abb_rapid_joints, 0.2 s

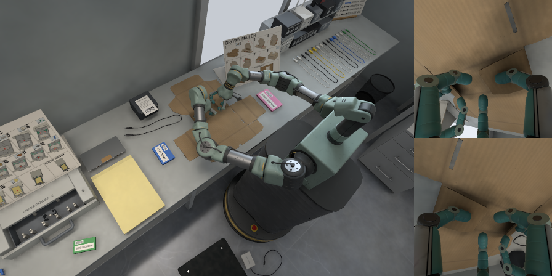R joints 73 9 -70 67 -131 98 119, 591 39 28, 3 34 -94, 8 94 34, 44, tips 0 -32 134, 25 14 132, -25 14 132. L joints 69 26 -60 70 -134 110 88, 598 129 29, -3 -34 -94, 8 94 -34, 44, tips 0 31 133, 26 -15 132, -26 -15 132. Torso joints 295. Base. Camera 102 771 1190, 28 -40 -87, -67 -73 12
T_ROB_R: MoveAbsJ [73.3,9.3,-70.4,67.5,-131.4,97.6,118.7], vmax, fine, tool0;
T_ROB_R: g_MoveTo 44.0;
T_ROB_R: Set_thumb [0.0,-31.6,133.6];
T_ROB_R: Set_index [25.4,14.5,132.1];
T_ROB_R: Set_middle [-25.4,14.5,132.1];
T_ROB_L: MoveAbsJ [68.9,25.8,-60.0,70.3,-134.0,109.9,88.3], vmax, fine, tool0;
T_ROB_L: g_MoveTo 44.1;
T_ROB_L: Set_thumb [0.0,31.2,133.1];
T_ROB_L: Set_index [25.6,-14.6,132.4];
T_ROB_L: Set_middle [-25.7,-14.6,132.4];
Set_torso [294.9];
Set_base [0.0,0.0,0.0];

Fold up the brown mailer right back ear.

T_ROB_R: MoveAbsJ [72.4,9.4,-70.0,67.5,-131.4,96.5,118.8], vmax, fine, tool0;
T_ROB_R: Set_thumb [0.0,-30.5,132.7];
T_ROB_R: Set_index [25.4,14.7,132.5];
T_ROB_R: Set_middle [-25.4,14.7,132.5];
T_ROB_L: MoveAbsJ [68.1,25.8,-59.4,70.0,-133.6,109.1,88.0], vmax, fine, tool0;
T_ROB_L: g_MoveTo 44.4;
T_ROB_L: Set_thumb [0.0,31.7,133.6];
T_ROB_L: Set_index [25.5,-14.9,132.6];
T_ROB_L: Set_middle [-25.5,-14.8,132.6];
Set_base [-0.1,-0.1,0.0];
